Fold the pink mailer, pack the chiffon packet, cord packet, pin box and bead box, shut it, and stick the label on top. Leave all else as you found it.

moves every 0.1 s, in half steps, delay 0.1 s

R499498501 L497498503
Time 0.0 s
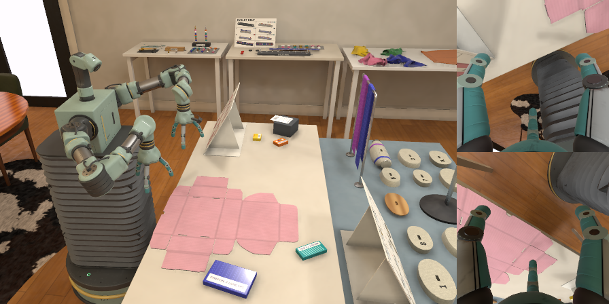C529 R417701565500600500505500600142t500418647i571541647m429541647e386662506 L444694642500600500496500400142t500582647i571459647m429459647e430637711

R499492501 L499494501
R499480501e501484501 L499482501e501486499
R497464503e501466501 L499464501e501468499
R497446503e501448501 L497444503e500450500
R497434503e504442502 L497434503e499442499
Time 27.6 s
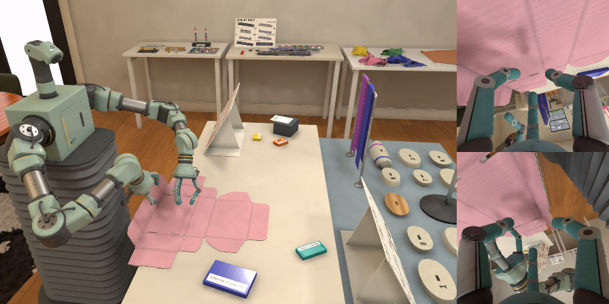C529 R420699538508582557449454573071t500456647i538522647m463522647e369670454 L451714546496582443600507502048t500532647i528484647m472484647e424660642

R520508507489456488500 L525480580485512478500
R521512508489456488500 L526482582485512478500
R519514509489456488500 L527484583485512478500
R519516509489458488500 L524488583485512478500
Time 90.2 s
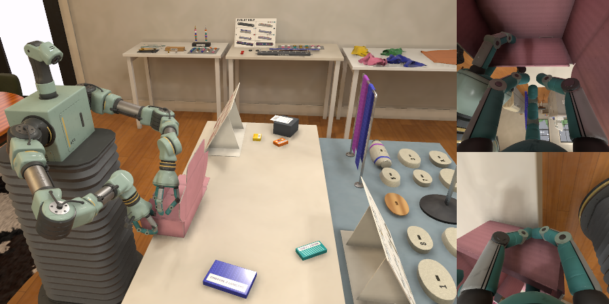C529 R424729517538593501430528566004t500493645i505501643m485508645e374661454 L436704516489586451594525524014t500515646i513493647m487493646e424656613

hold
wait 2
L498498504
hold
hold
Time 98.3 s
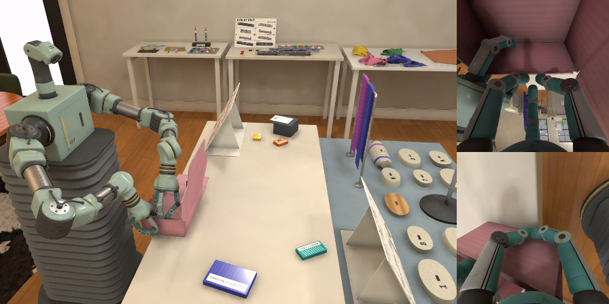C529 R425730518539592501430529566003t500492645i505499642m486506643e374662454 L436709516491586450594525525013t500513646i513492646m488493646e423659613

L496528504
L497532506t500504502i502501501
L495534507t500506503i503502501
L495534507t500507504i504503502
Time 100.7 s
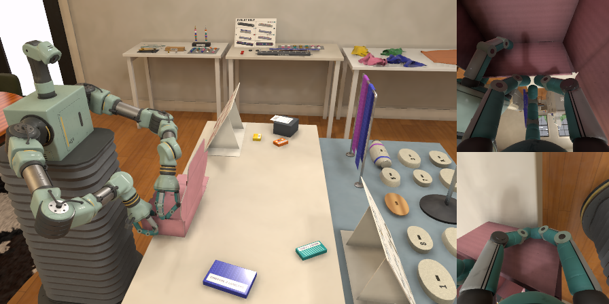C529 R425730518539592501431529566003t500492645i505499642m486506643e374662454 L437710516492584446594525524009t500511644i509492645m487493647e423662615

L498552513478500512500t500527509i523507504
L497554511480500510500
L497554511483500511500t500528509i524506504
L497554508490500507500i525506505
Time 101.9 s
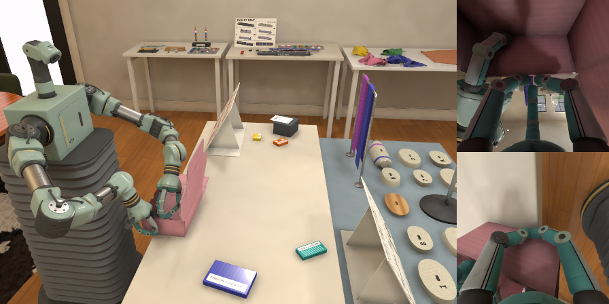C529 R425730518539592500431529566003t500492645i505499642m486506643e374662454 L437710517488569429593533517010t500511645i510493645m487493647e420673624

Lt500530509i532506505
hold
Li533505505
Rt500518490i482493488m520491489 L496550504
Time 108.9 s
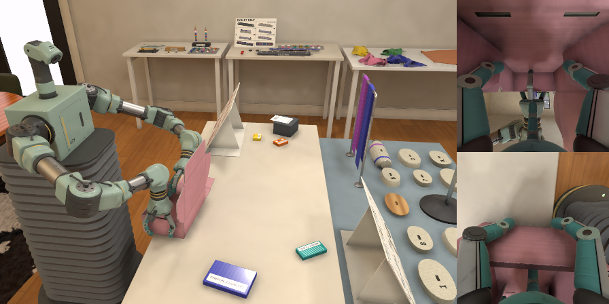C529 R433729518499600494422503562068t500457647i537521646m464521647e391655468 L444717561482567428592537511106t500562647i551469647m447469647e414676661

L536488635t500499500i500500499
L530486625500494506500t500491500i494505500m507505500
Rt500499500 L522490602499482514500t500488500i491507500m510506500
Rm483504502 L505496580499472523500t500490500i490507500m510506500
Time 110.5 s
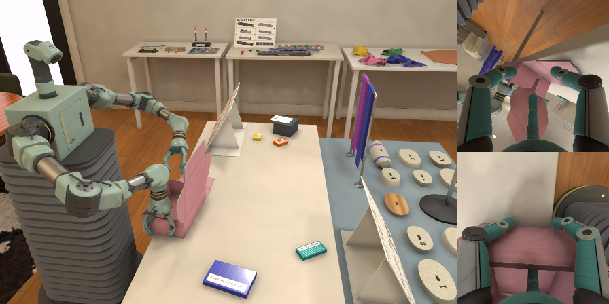C529 R432729518499600494422503562069t500457647i537521646m464521646e391655468 L434720615503559419540573555066t500542647i535480646m465480647e379670706

L466528558491466535500
L469540558490470536500
L472550555488470538500
L478560544488472538500
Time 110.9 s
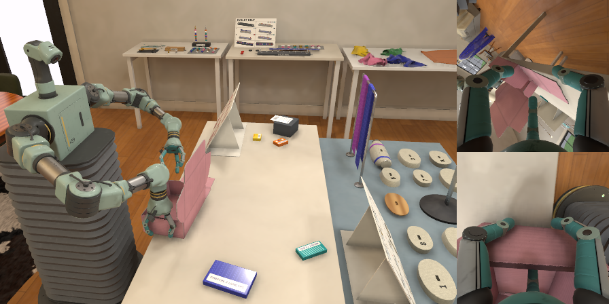C529 R432729518499600494422503562069t500457647i537521646m464521646e391655468 L429724625509556418513581557072t500544646i538478646m462478646e370667712

Rm479505501 L485564528488472538500
L494564503488474535500
Rt500499500m479506501 L502560479489476529500
L515544460492482521500
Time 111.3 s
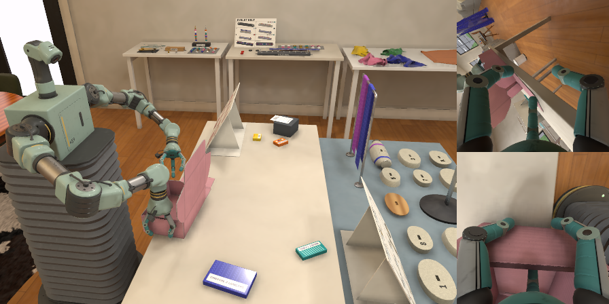C529 R432729518499600494422503562069t500457647i537521646m463521646e391655468 L426735631510552415485585551072t500544646i538478646m462478646e366671712

Rm479506502 L526526449
L529514452m491502502
L524510464m484504503
Lm477505505
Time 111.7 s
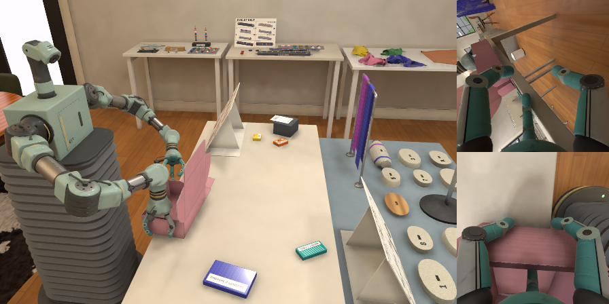C529 R432729518499600493422503562069t500457647i537521646m463520646e392655468 L428739625514549414475586545065t500544646i538478646m480472643e368677708

Rm479508502 Lm471506505
L510510491m467506506
Rm479508502 Lt500499500i500501500m464507505
Rm480509502 L500510497m462507505
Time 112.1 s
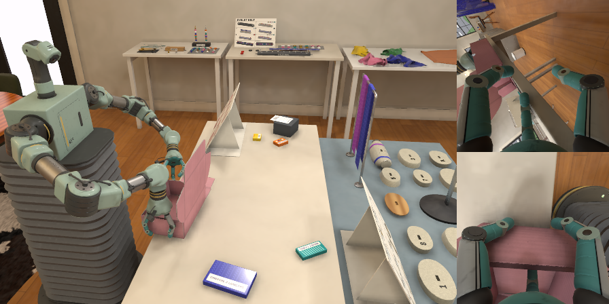C529 R432729518499600493422503562070t500457647i537521646m462520646e391655468 L429739623514549414475586545065t500544646i538478646m482471642e369678707

L484508504m459508504
L470504511504500507500m457508503
L464496520m459510501
Rm480509501 L474468521507500505500m464513499
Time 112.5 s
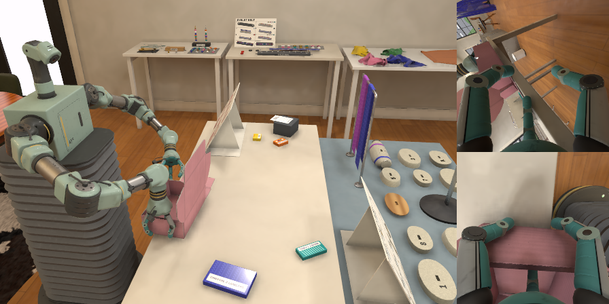C529 R432729518499600494422503562070t500457647i537521646m462521647e391655468 L424739623513549414475586545073t500543646i538479646m465468647e367677709

L488432516511504503500m471512498
L505402506518508499500m481510496
L513392496523514498500m490503497
Rm479507502 L530406473526518493500m503499500
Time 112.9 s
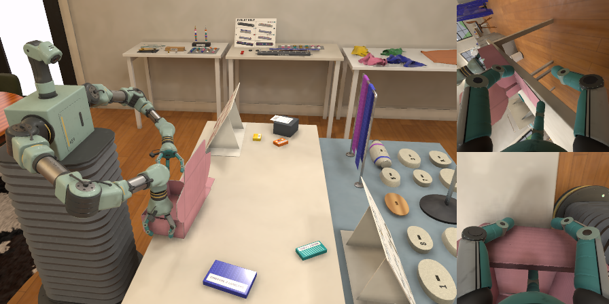C529 R433729518499600494422503562070t500457647i537521646m463522646e391655468 L422728626511555417476582551085t500543646i538479646m437486646e366667714

L551430443526522490500m521494502
L576452417525524488500m524494501
L591468404523524490500m518496500
R497516500 L599478404522522491500m509498500
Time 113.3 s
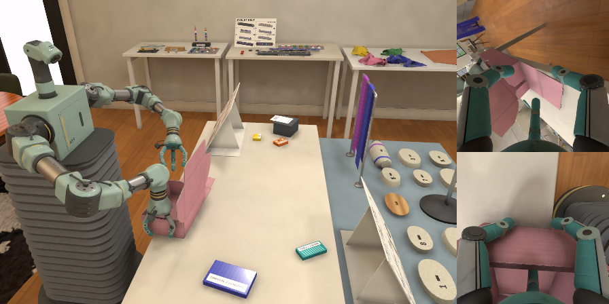C529 R433729518499600494422503562070t500457647i537521646m463522646e391655468 L431717617505566425487575565073t500543646i538479646m457480647e376663711

R496514501 L602484404520520490500
R496510501m478507502 L606488411519518491500
R496508501 L610492422517518492500
R496506501 L613498434517514495500
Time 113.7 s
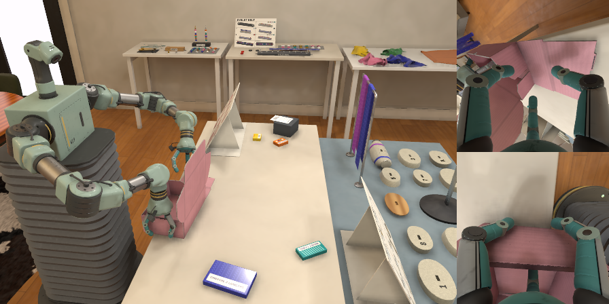C529 R432729518499600494422503562070t500457647i537521646m462522647e391654468 L449715602499575433499567575071t500543646i538479646m462479647e398667694

R496504501m481506501 L613504443513512496500
Rm487504500 L608512450513508496500
R494506500m493503500 L601522454511508498500
Rm498501500 L578530464511506498500
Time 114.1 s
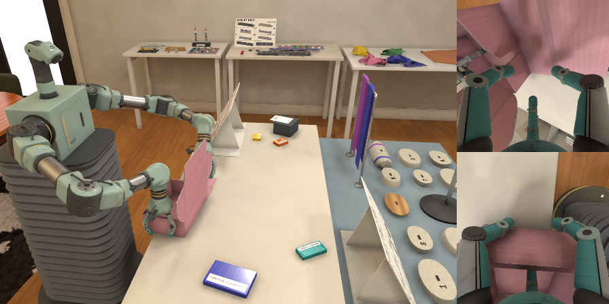C529 R433728518499600493422503562080t500457647i537521646m448526648e392654468 L468717592496580440506560579070t500543646i538479646m463479647e413664674

Rm502500500 L548540475
Rm505499500 L517538489
Rm508498500 L499532499
Rm511497500 L484518506
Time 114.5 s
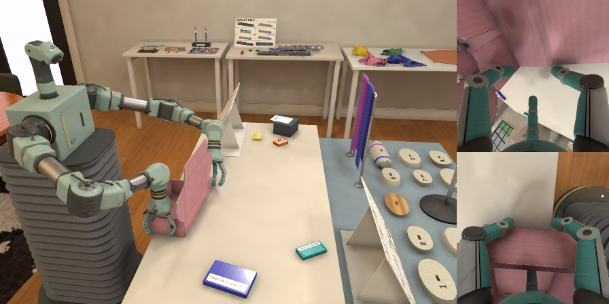C529 R433728518499600493422503562079t500457647i537521646m449526647e392654468 L477723588495582443508557582070t500543646i538479646m463479647e420664658

Rm513496500 L471508510500496500500
Rm514496500 L461506514500492500500t500503501
Rm513496499 L457504521500486500500t500505501
Rm511496499 L455504525500484500500t500506501
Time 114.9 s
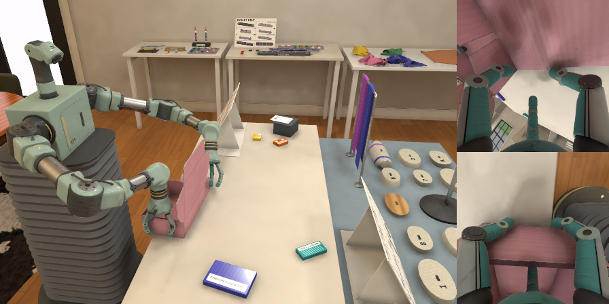C529 R432728519498600493422503562073t500457647i537521646m458524647e392654468 L473724589497582443507557582067t500538646i538479646m463479647e418666662

Rt500504499i496498499m504498499 L455502525499482501500t500508502
Rt500501500i501500500m500499500 L464502520499486501500t500509502
Lt500510502
Rm499500501 Lt500511502
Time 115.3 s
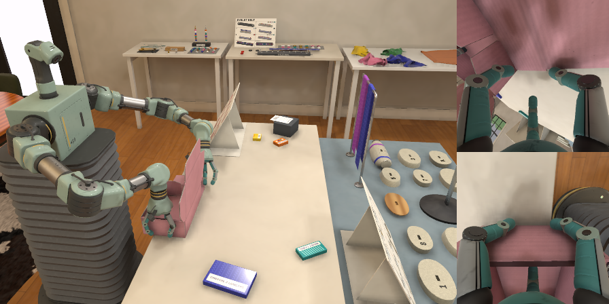C529 R432729518498600492422504562067t500458646i536520646m464521646e392654468 L467724593502582443499557582068t500539646i538479646m463479647e413667672

Rt500499500m499501501
Rm498501501 Lt500512501
Lt500512501
R497504500m498501501 L497494503t500513501
R497506500 L503478503t500513501
R497510500 L487458509496496501500t500513501
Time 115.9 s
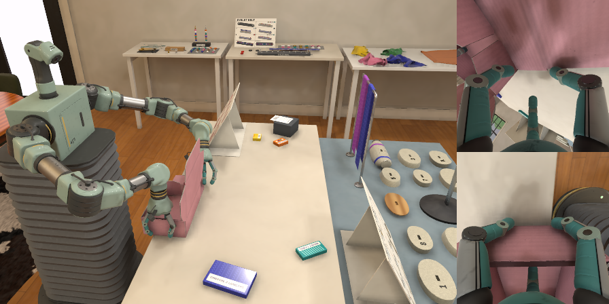C529 R432729518498600492422504562069t500457646i537521646m464521646e392654468 L466724593502582443499557582069t500541646i538479646m463479647e413667673

R497514500 L460440518490494501500t500509500i500499500m499499500
R497516500m497501502 L421442532483490499500t500497500
R496518498m495501502 L393460546480490499500t500492499
Rm494502503 L384484560480488499500e406506613
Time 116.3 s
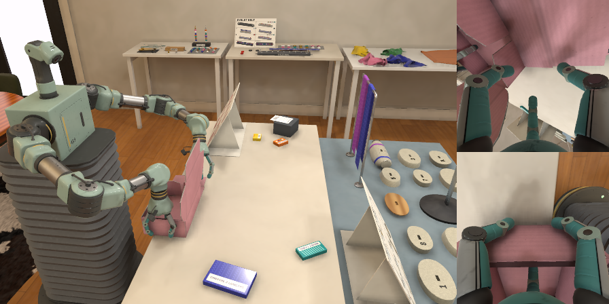C529 R433729519499600493422503562068t500457646i538521646m466521645e392654468 L461716595504579439496561579077t500552647i538478646m462478647e409665681

R494518497i499501500 L385500570482488501500t500495500
Rm493502503 L390512578482488501500t500498500
Rm492503503 L393520584482488501500
Rm491503503 L397528586482488501500
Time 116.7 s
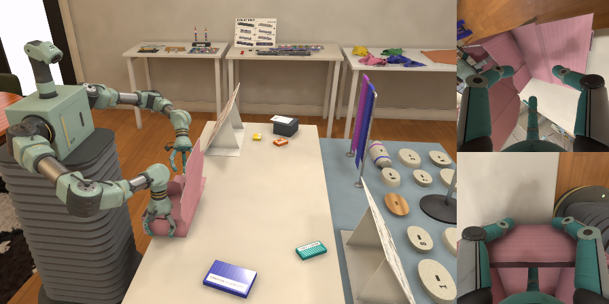C529 R433729519499600494422503562068t500457646i538521646m466520645e392655468 L442715606509572431491569572072t500544647i538478646m462478647e391666700

Rm490503504 L400534586482488501500
L403546580479488500500
Rm489504504 L406562572474488502500
Ri499500501m488504504 L424580556474484504500
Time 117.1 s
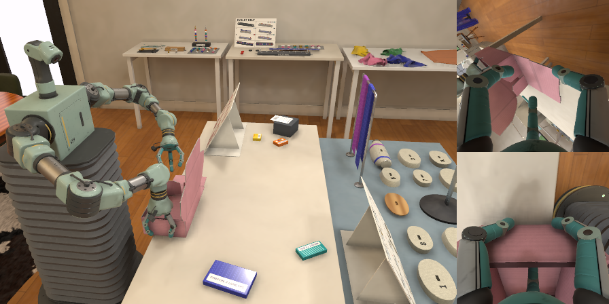C529 R433729519499600494422503562068t500457646i537521646m466520646e391655468 L425720621514564424486577562072t500544647i538478646m462478647e370661714

Rm487504503 L449594536476482509500
L477590507480480513500
Rm486505503 L497574481482480519500
Ri499501500 L516546464488484516500
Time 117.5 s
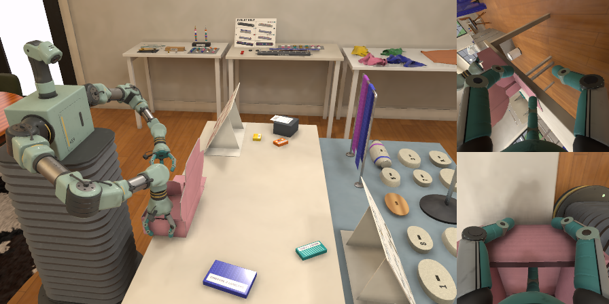C529 R433729519499600494422503562068t500457646i537521647m466520646e391655468 L414735628520553418477584549072t500544647i538478646m462478647e359665716

Rm485505503 L529522452
Rm484506503 L530506459
Ri500500499 L518498473t500501500i501500500
Rm483506503 L508486488t500502500i502499500m498499500
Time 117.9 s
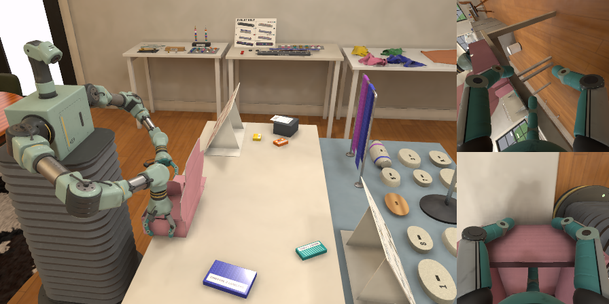C529 R433729519499600494422503562068t500457646i537522647m466521646e391655468 L418741621522550416468585542072t500544647i538478646m462478647e362674712

L502468493t500501500i501500500m499500500
Rm482506503 L512446492500506494500t500502500i503499500m498499500
Rm481506503 L523432487499514484500t500501500i501499500m499499500
Rm481507503 L532426479498522472500t500503500i503498500m497498500
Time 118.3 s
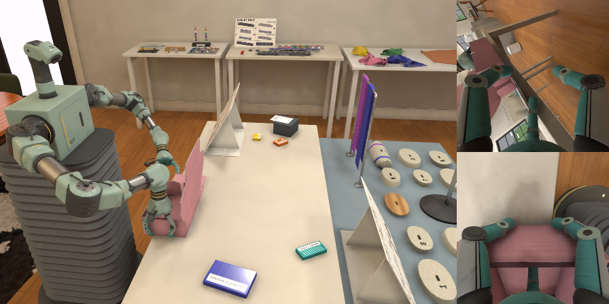C529 R433729519499600494422503562068t500457646i537522646m466521646e391655468 L420737620522550416469585542075t500546646i539478646m461478647e364672712

Rm480507502 L534430472497526464500m497497500
L524448473497524470500m497497500
Rm479508502 L514470482
Lm498497500
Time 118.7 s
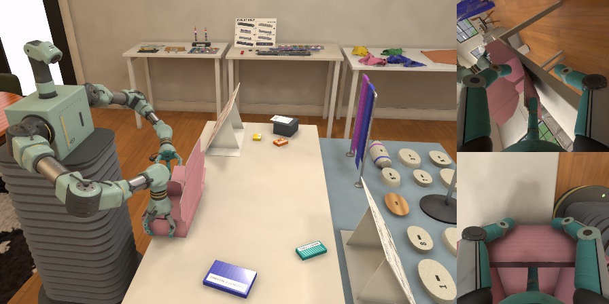C529 R433729519499600494422503562068t500457646i537522646m465520646e391655468 L425725616519545413490589544080t500548646i541476646m458477647e367670712

Rm479508502
Rm479508502
Rm478508502
hold
Rm478509502 L500498497m500499499
Rm477509502 L502500496
hold
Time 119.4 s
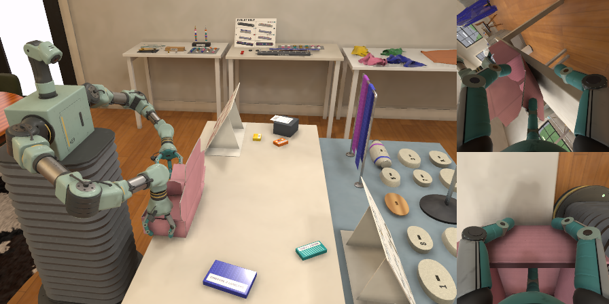C529 R433729518499600494422503562069t500457646i537522646m464521646e391655468 L425724615518545412493589544081t500548646i542476646m458476646e368671711

Rm476509502
L500498497
Rm476510502 Lm500499501
hold
Rm475510501 L500494494500502497500t500501500i501499500m499498501
L505484485499510484500
L511474471497520473500t500502500i502499500m499498500
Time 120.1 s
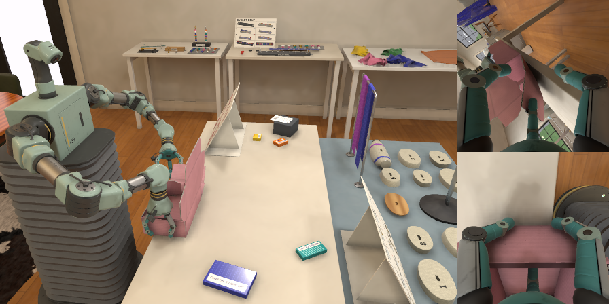C529 R433729518499600494422503562069t500457646i537522646m464521646e391655468 L426724615518545412493589544082t500549646i542476646m457475647e368671711

Rm475510501 L514468462497526464500
L515472460496528463500m499498500
Rm475510501 L513476461498528462500t500501500
Rm474510501 L512482462496528460500t500502500i502499500m497497500
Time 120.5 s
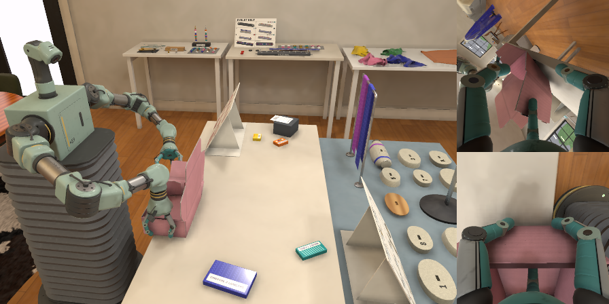C529 R433729518499600494422503562069t500457646i537522646m464521646e391655468 L428720610514540410514589542084t500550646i543475646m457475647e371674709

L510484464496528460500
L510486466496528460500t500502500i502499500m496497500
L511488468498528462500m497497500
L514490471498528462500t500502500i502499500m496497500
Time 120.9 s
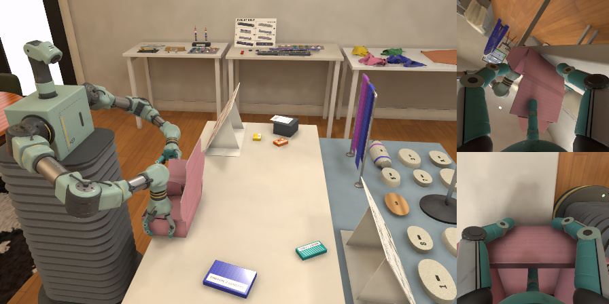C529 R433729518499600494422503562069t500457646i537522646m464521646e391655468 L429717604508536407542584536088t500552646i545474646m455474647e375678704

L514492471498526462500m497497500
L517492471496526460500
Rm473511500 L520494471495528462500
L521494470493528463500
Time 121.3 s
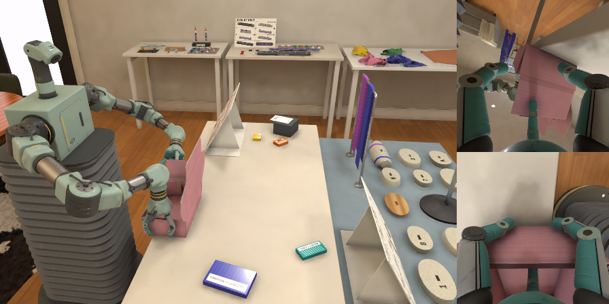C529 R433729518499600494422503562069t500457646i537522646m464521646e391655468 L432715599501534406565572526093t500554646i546473646m452472647e379682699

L521496467493530463500m500498500
L517496465493528463500
L510496458496524469500
Rm474510501 L502496452501516477500m500500499
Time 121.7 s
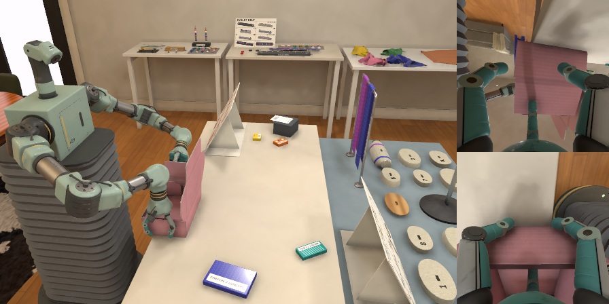C529 R433729518499600494422503562070t500457646i537522646m463522646e391655467 L435715593491531405582556511093t500554646i547473646m452471647e386685692

L495496447512510486500
L492496450522504491500m501501500
L493496457534500493500
L494496467541500495500
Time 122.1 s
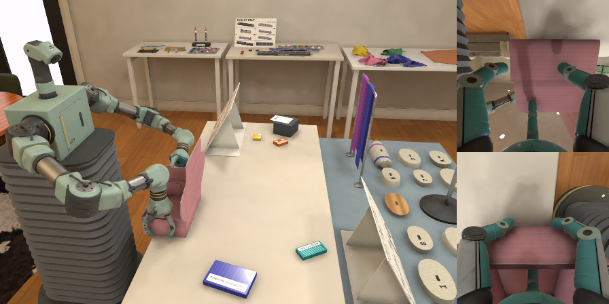C529 R432729518499600494422503562070t500457646i537522646m463522646e391655467 L435714585487536408588546506093t500554646i547473646m452472646e391685687

L496496474547500492500
L497498479548500494500
L497500481550500492500
L498500486546500494500m499500501
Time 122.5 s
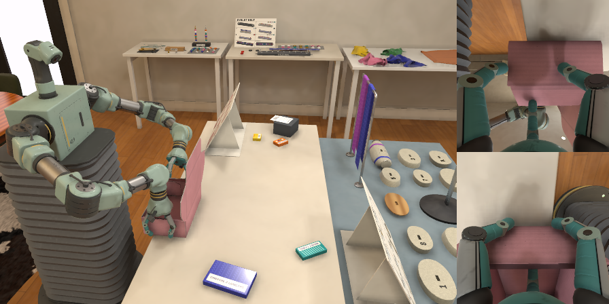C529 R433729518499600494422503562070t500457646i537522646m463521646e391655467 L434715581489558419590540517092t500554646i547473646m454473646e400677685

L499500493533500494500
hold
hold
Lm501501500
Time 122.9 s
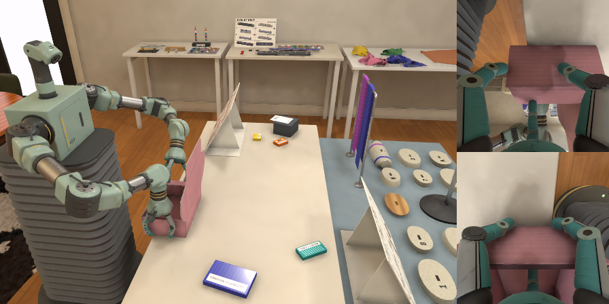C529 R433729518499600494422503562070t500457646i537522646m463522646e391655467 L434715580491573433591533524093t500554646i547473646m452472647e406670681

hold
L499502499503500500500t500495500i495503500m504503500
Rm474509501 L499502496511500501500
L499504496520500498500t500495500m508505500
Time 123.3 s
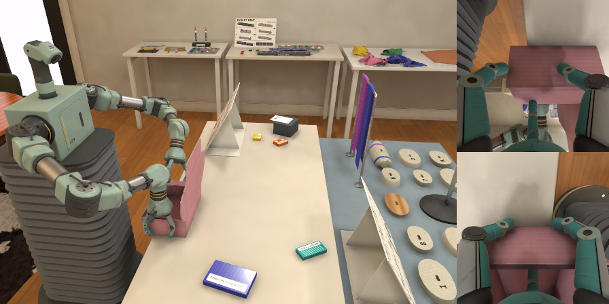C529 R432729518499600494422503562070t500457646i537522646m463522646e391655467 L434715579491574433591533525089t500551647i544474646m452472647e407670681

L499502496524500497500t500495500i496503500m509505500
L500504497523500495500t500495500i496503500
L499504499522500494500t500495500i496502500m504502500
Rm475509501 L500504500520498492500t500495500i499500500m508505500
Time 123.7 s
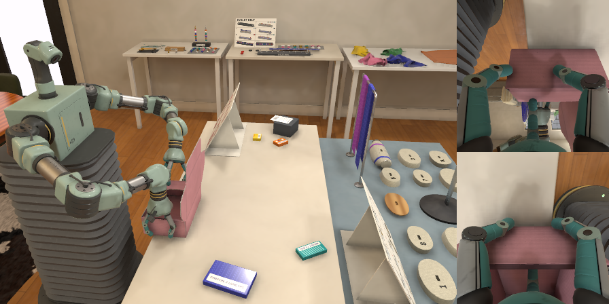C529 R432729518499600494422503562070t500457646i537522646m463521646e391655467 L434716579492582443592528528078t500545647i540477646m456475647e410666677

L499506499519498491500t500499500m505503500
L499506499520498490500t500495499i492504499m508505499
L497508500520500487500
L497508500522500485500i493504499
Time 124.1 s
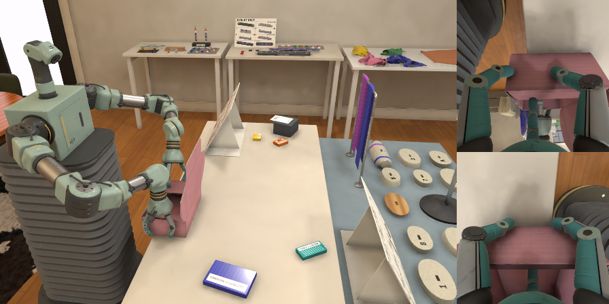C529 R432729518499600494422503562070t500457646i537522646m463521646e391655467 L434717579497588453593520532070t500541646i537479646m459477647e414663674

L497512497523498484500
L496514496528496483500
L496520496531496480500
L496520498531496477500
